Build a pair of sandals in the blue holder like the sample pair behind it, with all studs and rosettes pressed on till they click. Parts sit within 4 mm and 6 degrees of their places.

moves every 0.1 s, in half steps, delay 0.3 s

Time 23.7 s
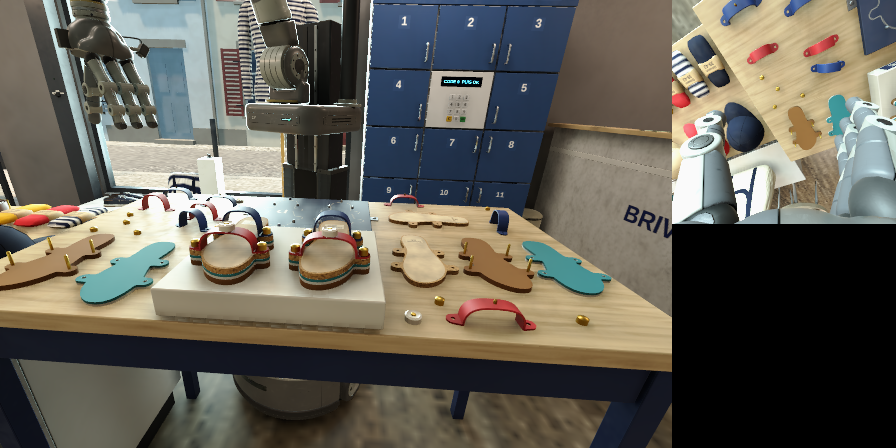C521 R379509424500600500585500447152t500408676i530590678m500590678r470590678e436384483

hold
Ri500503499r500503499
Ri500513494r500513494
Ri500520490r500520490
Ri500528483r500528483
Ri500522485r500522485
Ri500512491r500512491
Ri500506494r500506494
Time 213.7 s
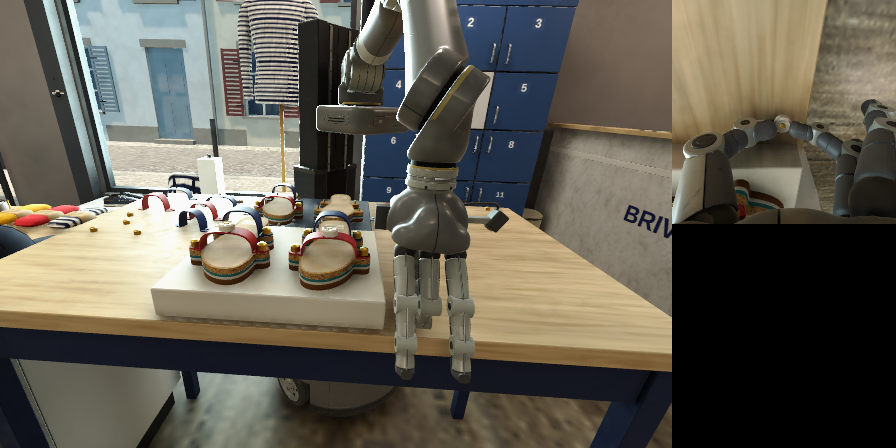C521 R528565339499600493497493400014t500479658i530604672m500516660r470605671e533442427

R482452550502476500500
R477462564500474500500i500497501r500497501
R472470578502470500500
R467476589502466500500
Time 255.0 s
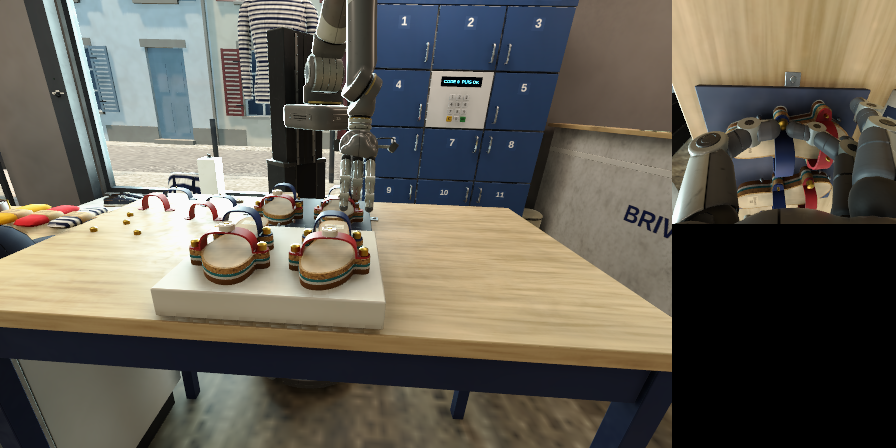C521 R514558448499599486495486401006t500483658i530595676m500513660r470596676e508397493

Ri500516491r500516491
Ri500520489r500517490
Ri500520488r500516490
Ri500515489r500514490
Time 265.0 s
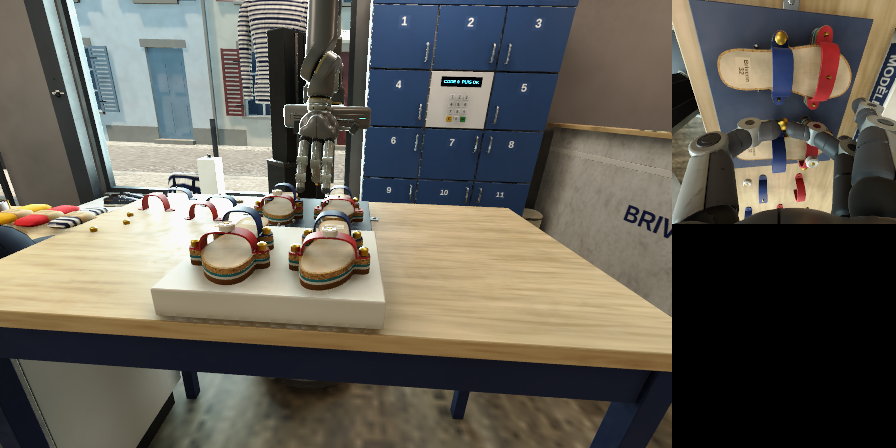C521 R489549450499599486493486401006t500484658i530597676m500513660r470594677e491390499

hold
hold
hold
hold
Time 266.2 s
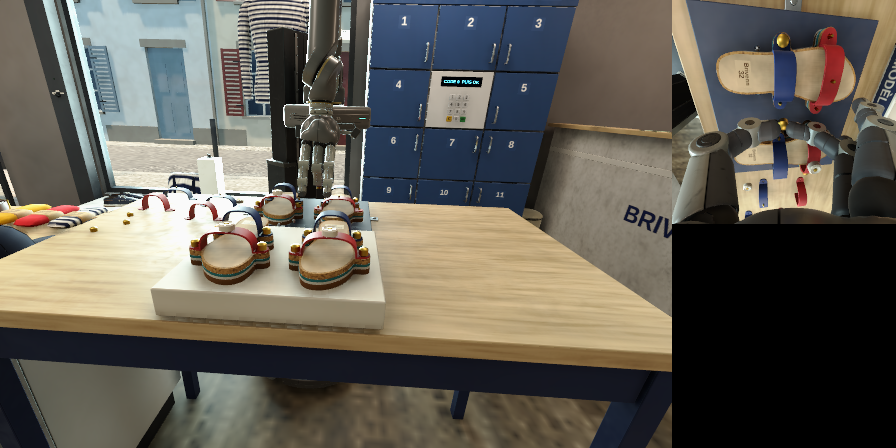C521 R490551450499599486493486401006t500484658i530597676m500513660r470594677e492392497

R502516502
R500512500
hold
hold
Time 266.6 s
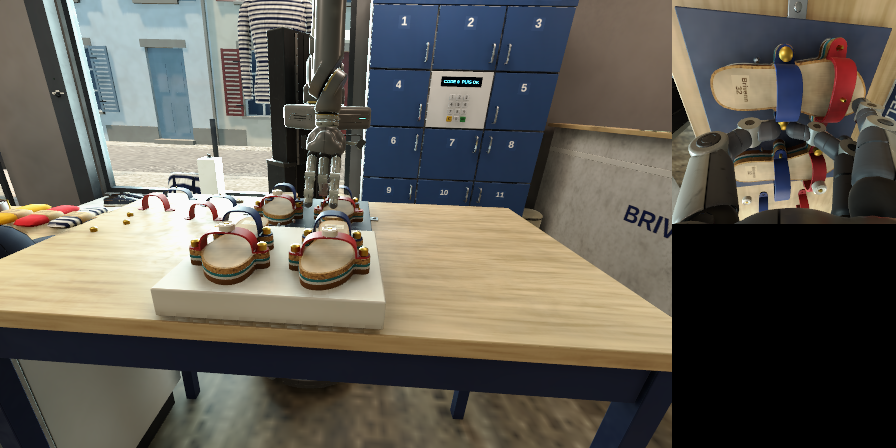C521 R493557450499599486493486401006t500484658i530597676m500513660r470594677e494396491

hold
Rt500504497m500493496
Rt500502499m500498499
Rt500499500m500501500
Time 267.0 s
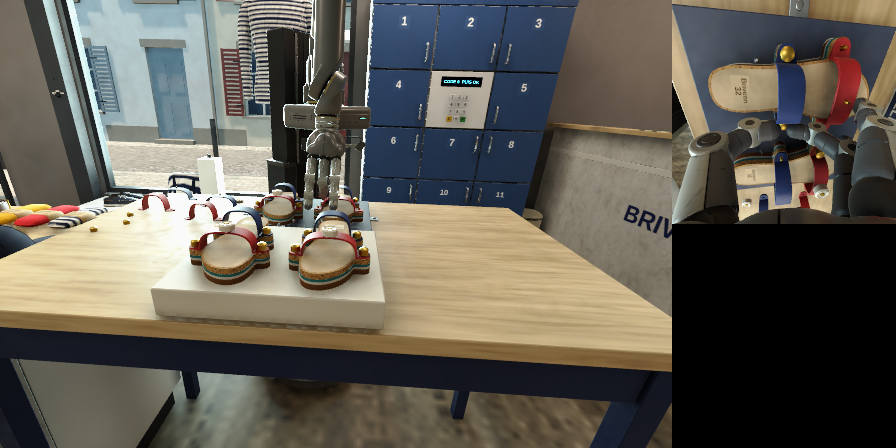C521 R493558450499599486493486401006t500484658i530597676m500513660r470594677e494396491

Rt500498500m500502500
Rt500496500m500504500
Rt500495500m500504500
Rt500497500i500510494m500504500r500511494
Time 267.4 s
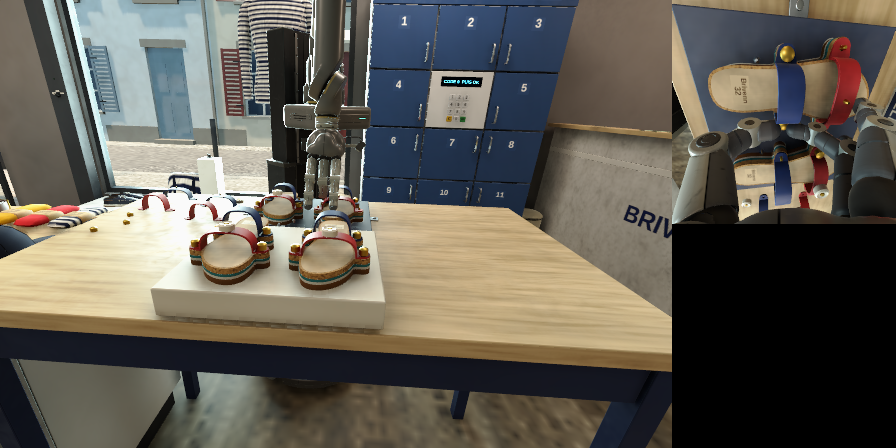C521 R493558450499599486493486401007t500483658i530597676m500513660r470594677e494396491

Ri500516490r500519489
Ri500520487r500523486
Ri500516489r500519488
Ri500512491r500513491
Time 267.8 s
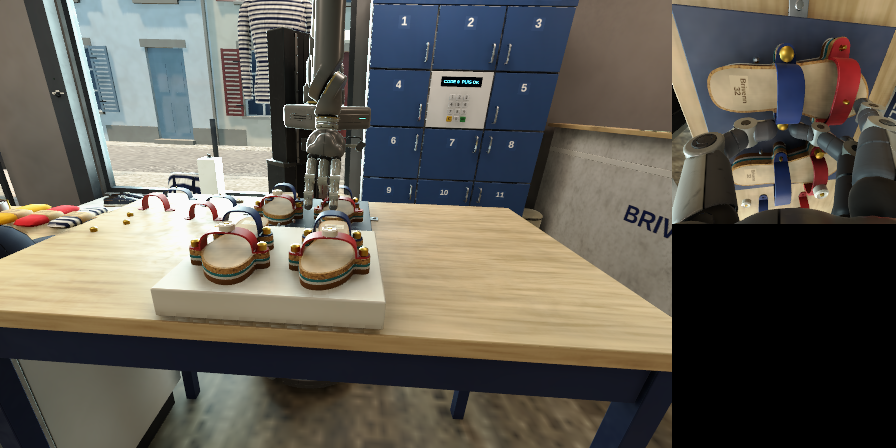C521 R493558450499599486493486401015t500479658i530605671m500518660r470603672e494396491

Ri500508494r500507494
Rr500503497
R500498500r500503498
R500484500i500501499r500505496
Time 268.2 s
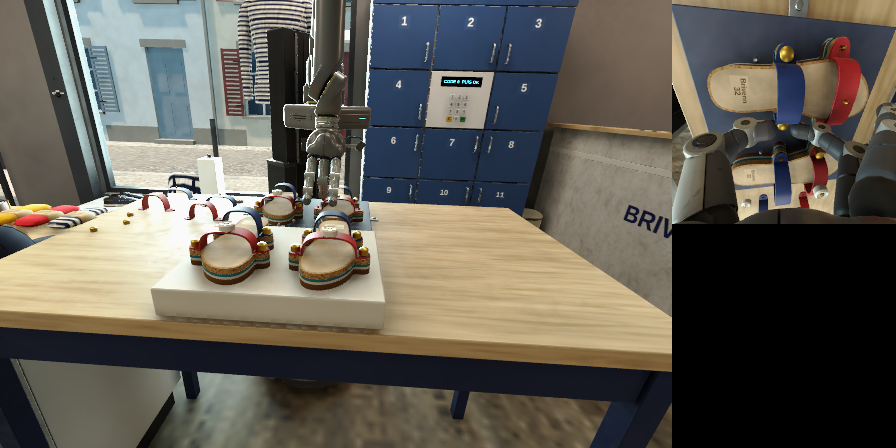C521 R493558450499599486493486401016t500479658i530622659m500518660r470623659e494396491

R498466500r500504497
R488452499
R476446496500502500500
R461452491500504500500
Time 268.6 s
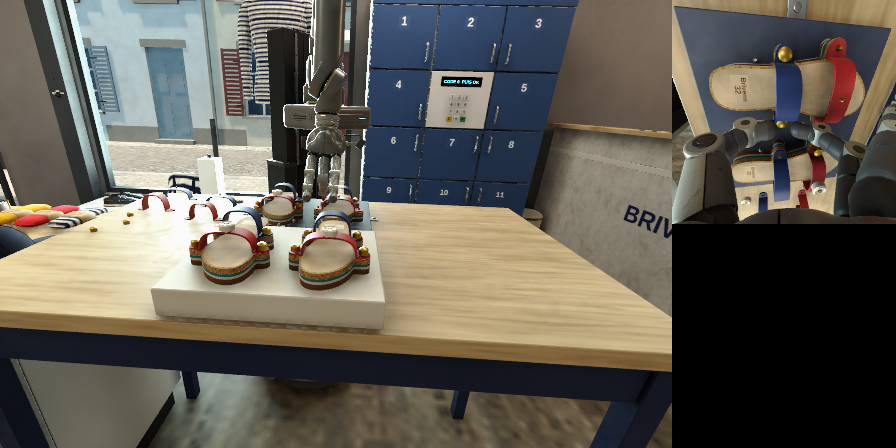C521 R493554450499599486494486401016t500479658i530624657m500518660r470625657e494394494

R447462488500504500500
R428472484500504500500
R414482481500506500500
R404492478500506500500
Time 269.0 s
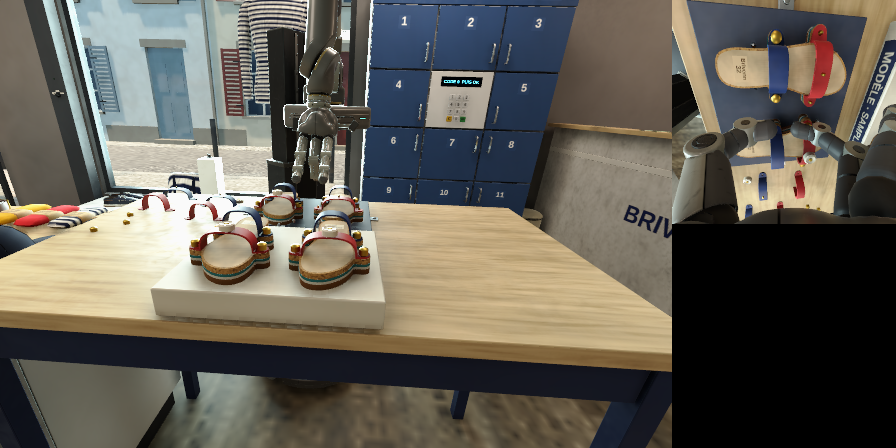C521 R484544448499599486491486401016t500479658i530625657m500518660r470624658e489388503

R398502478500506502500
R396506478500506502500e442516483
R396508478500506500500
R396510476500506500500
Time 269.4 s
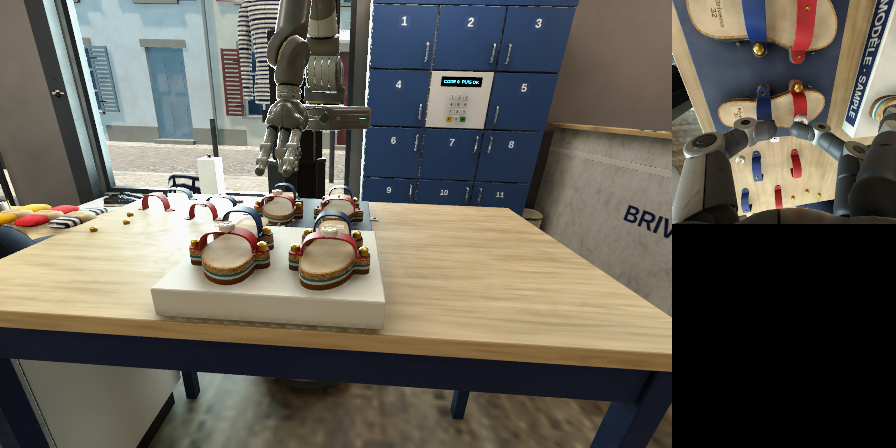C521 R464542443498599486487486402016t500479658i530625657m500518660r470624658e478389503

R396510476500506500500
R398510478500508502500
R396510478498508502500
R398510478498506500500
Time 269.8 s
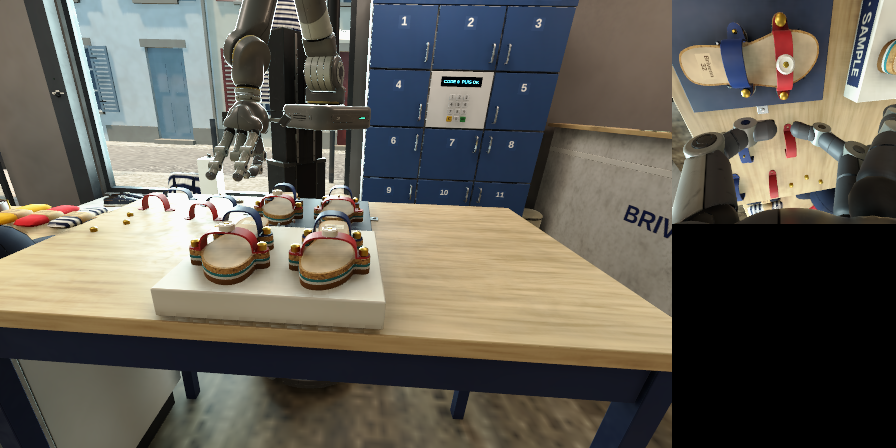C521 R440544438498599487483487402016t500479658i530625657m500518660r470624658e464394498

R396508478500506500500
R396508476500506502500
R398510476498506502500
R398512478498506500500
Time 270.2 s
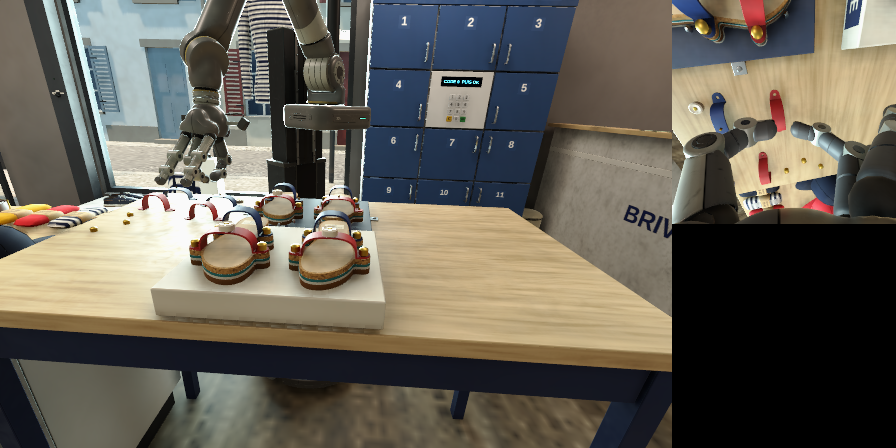C521 R417546433497599487478487403016t500479658i530625657m500518660r470624658e453401495

R396514478500506500500
R398518478500506502500
R402524480498506502500
R418532482498506502500
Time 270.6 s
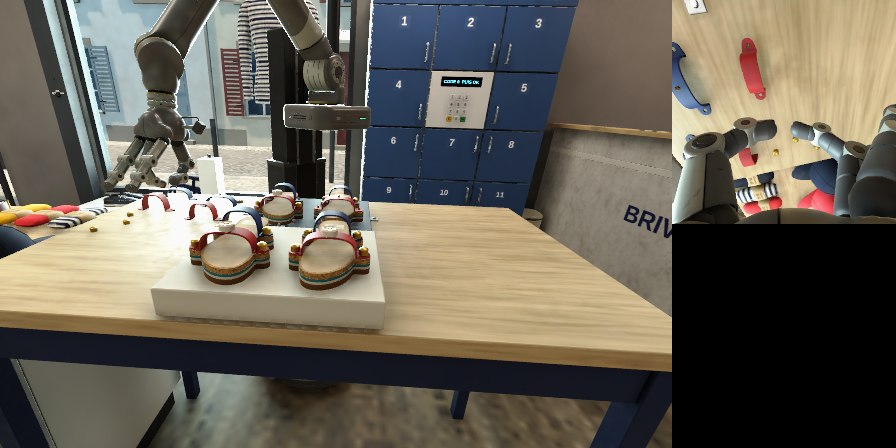C521 R394549428497599487473487404016t500479658i530625657m500518660r470624658e441411491

R437538487
R465538491498502502500
R488534497
R500520498
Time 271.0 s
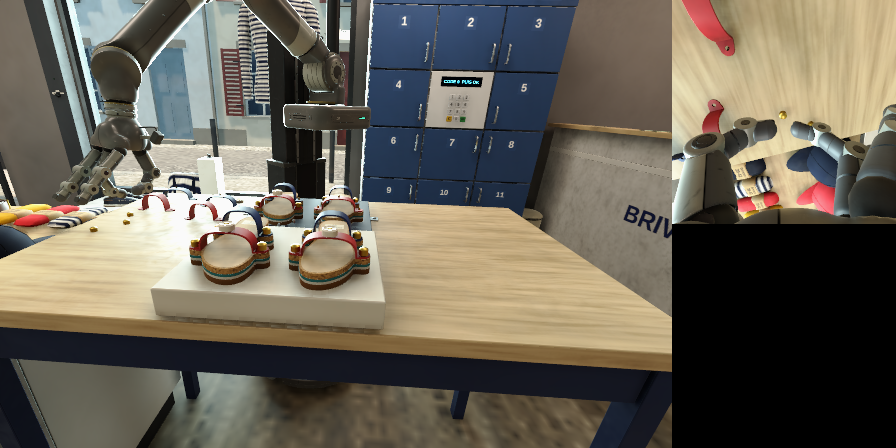C521 R375556424496599488470487406016t500479658i530625657m500518660r470624658e431424487

hold
hold
hold
hold
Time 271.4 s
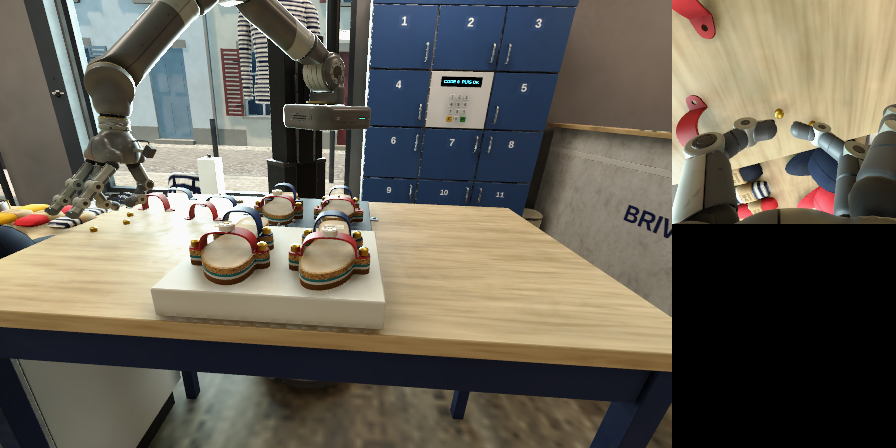C521 R373561423495599487469486406016t500479658i530625657m500518660r470624658e429428486

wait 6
R500514502
R498530504
R498536502
R498532502500502498500
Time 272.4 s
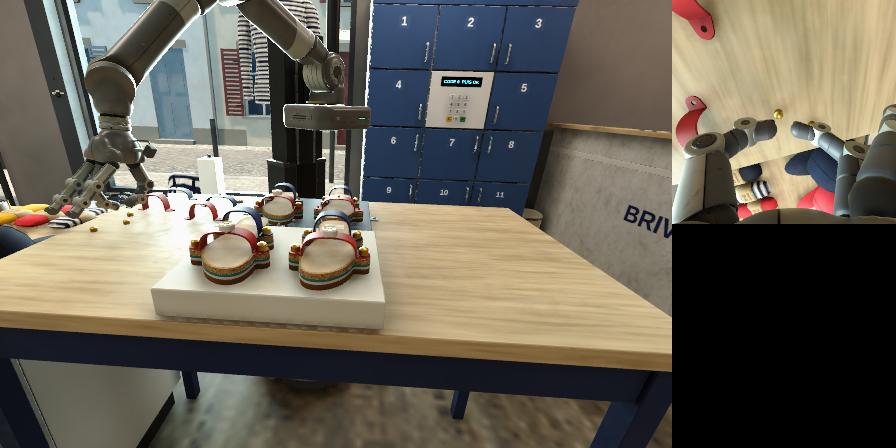C521 R373561423495599487470486406016t500479658i530625657m500518660r470624658e429428486

R500520502
R500512502
hold
R500502500
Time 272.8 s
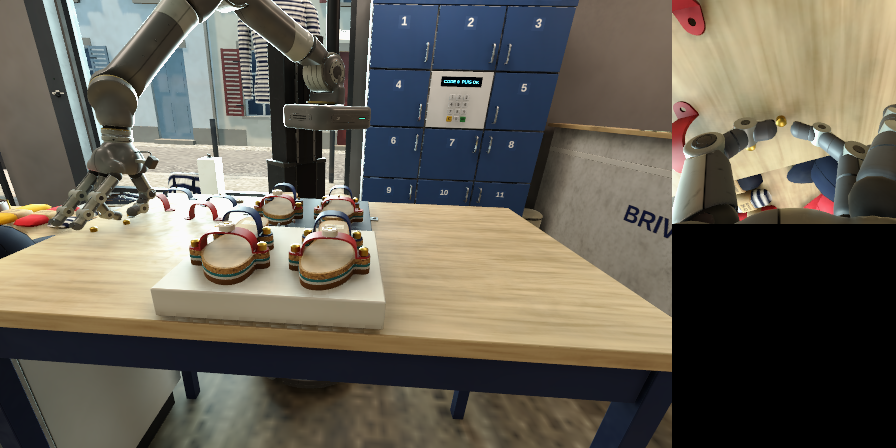C521 R373568424496599487469486406016t500479658i530625657m500518660r470624658e427433485

Rt500504500m500496500
Rt500505500m500495500
Rm500495500
Rt500504500m500495500
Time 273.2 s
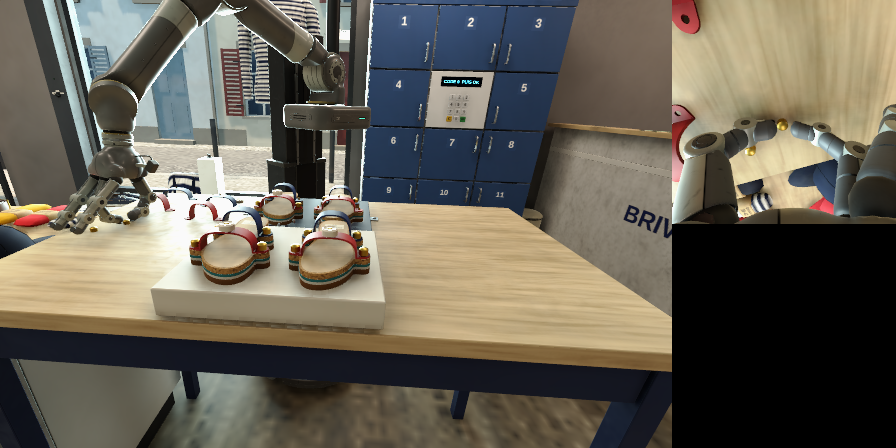C521 R373569424496599487469486406016t500479658i530625657m500518660r470624658e427433485

Rt500503500m500495500
Rt500500499m500498498
Rt500501498i500496504m500495496r500498501
Ri500493506r500496503
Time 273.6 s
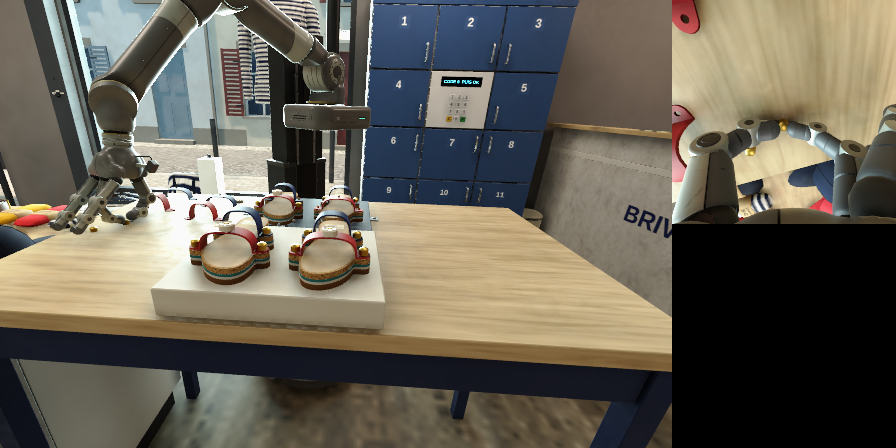C521 R373569424496599487469486406007t500483658i530625657m500514661r470624658e427433485

Rt500504498i500493506m500494497r500495504
Ri500494505m500493497r500497502
Rt500505498i500493505r500499501
Ri500493505m500491496r500499501
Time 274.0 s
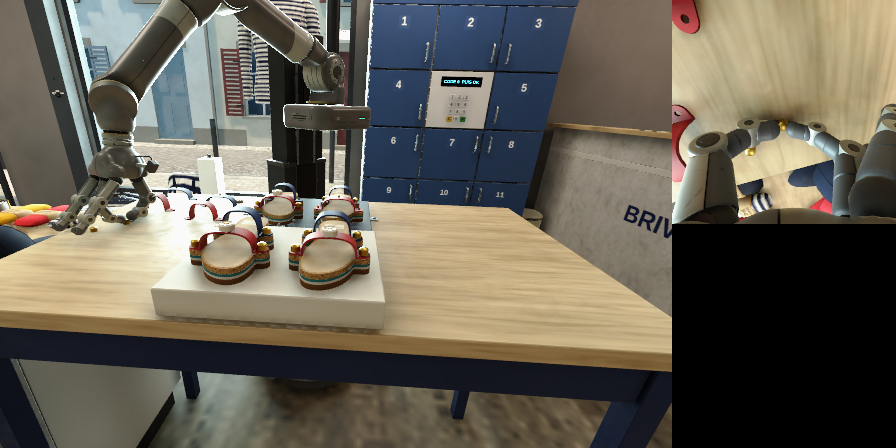C521 R373569424496599487469486406007t500483657i530620661m500513660r470617663e427433485

Rt500506497i500493505r500499500
R500498500i500492505m500490495r500498501
R500492500i500492505r500497502
R500482500i500493504r500493505
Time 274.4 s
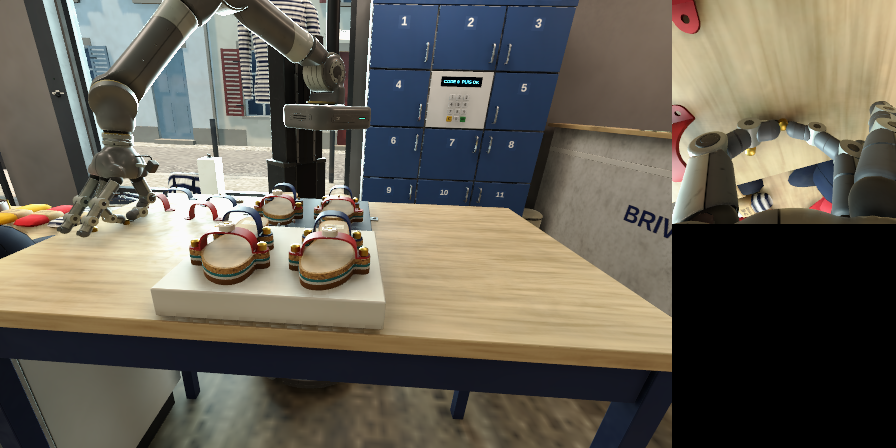C521 R373569424496599487469486406006t500483658i530612667m500513660r470613667e427433485

R504462502500498500500i500494503r500492505
R508444501i500495503r500496502
R518434501500498500500i500495502
R528436502500496500500i500495502r500498501
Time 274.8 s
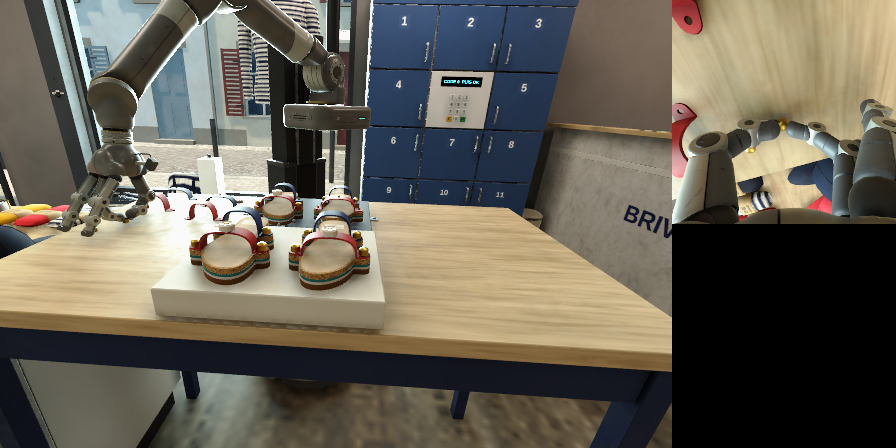C521 R373566424496599487469486406006t500483658i530604672m500513660r470608670e428430486

R540444501i500497501r500495502
R550452502502498500500i500497501r500495503
R562460503502496500500
R573468504r500496502
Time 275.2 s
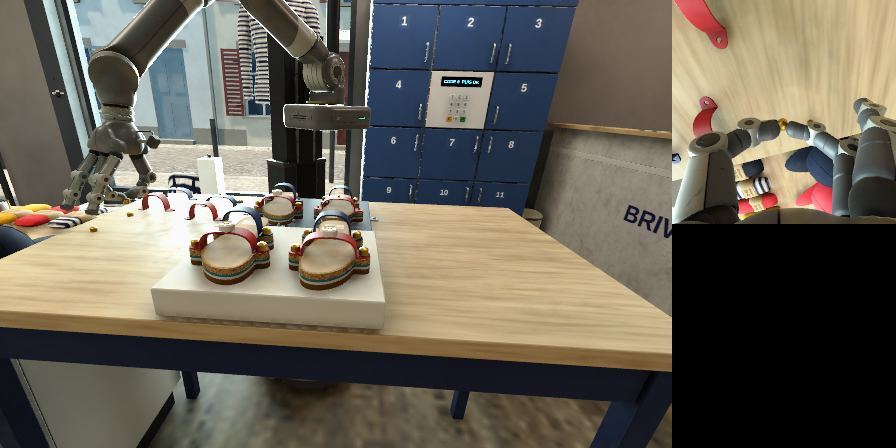C521 R378552424496599486471485405006t500483658i530597675m500513660r470604672e434419489

R583476505500496500500r500498501
R591484505500496500500
R599492504502496498500r500499500
R603496506502494498500
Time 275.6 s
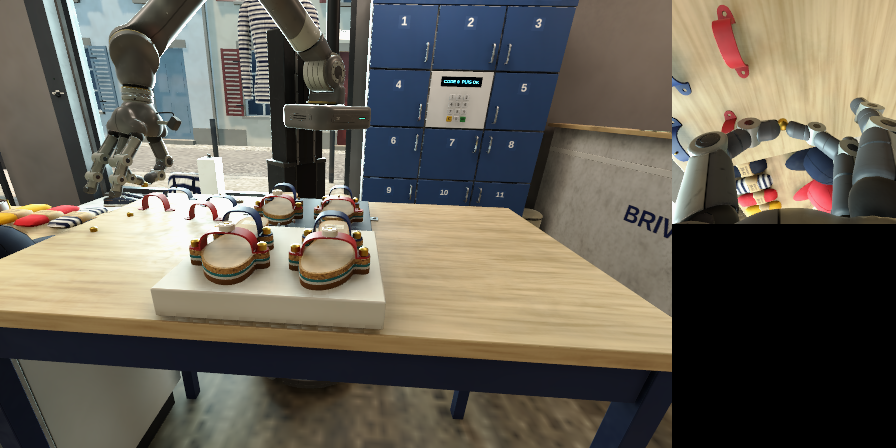C521 R393544425496599486473486405006t500483658i530595676m500513660r470598675e444408491

R603498506500494500500
R605498506500494500500r500498501
R605500506502494498500
R605500506502494498500
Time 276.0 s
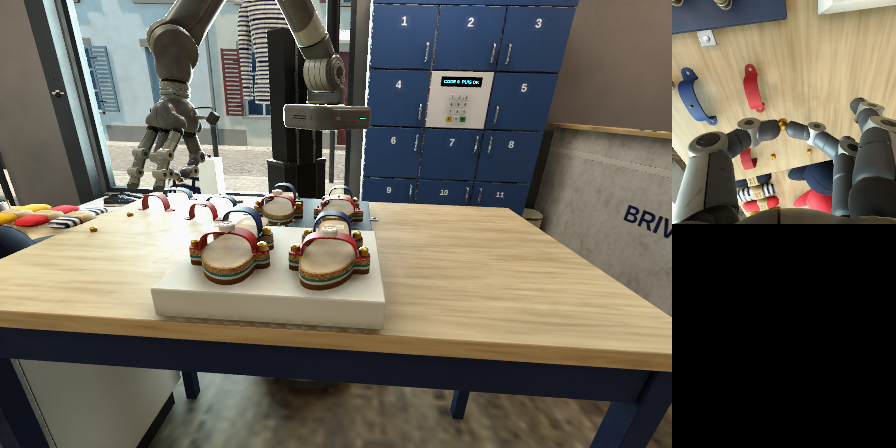C521 R415542426497599486477486404006t500483658i530595676m500513660r470597676e456401493

R605498506
R605498508500496500500
R603500508500494500500
R603500506500494498500
